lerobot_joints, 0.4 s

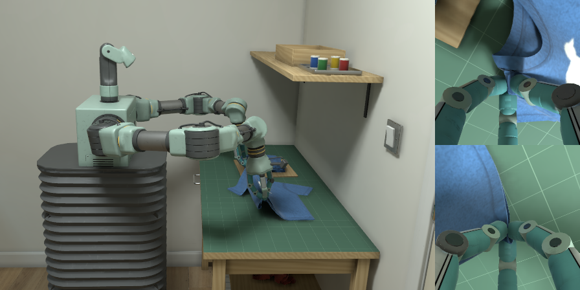R joints 100 38 -100 96 -122 94 -1, 575 -197 95, 21 1 -98, -83 -53 -18, 1, tips 0 -8 147, 6 4 148, -9 6 147. L joints 89 33 -83 99 -138 111 1, 560 153 96, 22 1 -98, 86 -46 19, 2, tips 0 11 147, 7 -4 148, -7 -4 147. Torso joints 254. Base. Camera 301 -1573 672, 7 96 -28, 100 -7 3
{"right_j1.pos": 99.7, "right_j2.pos": 37.6, "right_j3.pos": -99.6, "right_j4.pos": 95.8, "right_j5.pos": -121.5, "right_j6.pos": 94.2, "right_j7.pos": -1.3, "right_grip.pos": 1, "right_thumb_x.pos": 0.0, "right_thumb_y.pos": -8.0, "right_thumb_z.pos": 146.9, "right_index_x.pos": 5.9, "right_index_y.pos": 4.0, "right_index_z.pos": 147.8, "right_middle_x.pos": -9.5, "right_middle_y.pos": 5.6, "right_middle_z.pos": 146.7, "left_j1.pos": 89.4, "left_j2.pos": 33.1, "left_j3.pos": -83.4, "left_j4.pos": 99.0, "left_j5.pos": -137.7, "left_j6.pos": 111.2, "left_j7.pos": 1.3, "left_grip.pos": 2, "left_thumb_x.pos": 0.0, "left_thumb_y.pos": 11.3, "left_thumb_z.pos": 146.7, "left_index_x.pos": 6.7, "left_index_y.pos": -4.2, "left_index_z.pos": 147.7, "left_middle_x.pos": -7.2, "left_middle_y.pos": -3.6, "left_middle_z.pos": 146.7, "t1.pos": 254.3, "forward.pos": 0.0, "left.pos": 0.0, "turn_left.pos": 0.0}

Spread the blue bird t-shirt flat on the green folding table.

{"right_j1.pos": 102.3, "right_j2.pos": 39.0, "right_j3.pos": -98.4, "right_j4.pos": 99.3, "right_j5.pos": -125.5, "right_j6.pos": 92.6, "right_j7.pos": 2.2, "right_grip.pos": 23, "right_thumb_x.pos": 0.0, "right_thumb_y.pos": 18.3, "right_thumb_z.pos": 129.4, "right_index_x.pos": -26.1, "right_index_y.pos": -15.2, "right_index_z.pos": 118.5, "right_middle_x.pos": 21.8, "right_middle_y.pos": -12.7, "right_middle_z.pos": 120.3, "left_j1.pos": 92.3, "left_j2.pos": 33.9, "left_j3.pos": -83.0, "left_j4.pos": 102.2, "left_j5.pos": -141.2, "left_j6.pos": 110.4, "left_j7.pos": 3.7, "left_grip.pos": 22, "left_thumb_x.pos": 0.0, "left_thumb_y.pos": -14.7, "left_thumb_z.pos": 129.3, "left_index_x.pos": -25.7, "left_index_y.pos": 15.2, "left_index_z.pos": 117.9, "left_middle_x.pos": 22.6, "left_middle_y.pos": 13.1, "left_middle_z.pos": 119.4, "t1.pos": 254.4, "forward.pos": 0.0, "left.pos": 0.1, "turn_left.pos": 0.0}
